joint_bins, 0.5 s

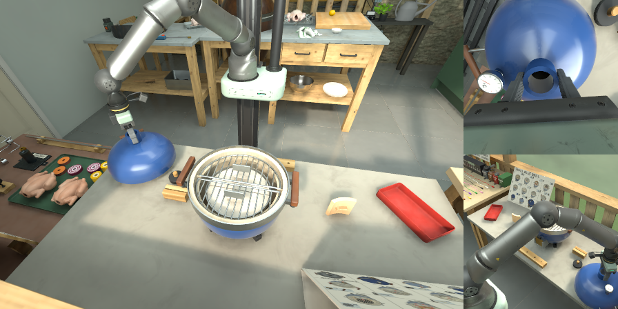R joints 20 52 -19 78 19 53 1, 569 -331 145, 0 0 -100, 71 70 0, 54. Torso joints 583. Base. Camera 1109 231 644, -70 -21 -68, -25 97 -4

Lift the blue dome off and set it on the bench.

130 136 130 127 130 121 127 102 128 128 128 128
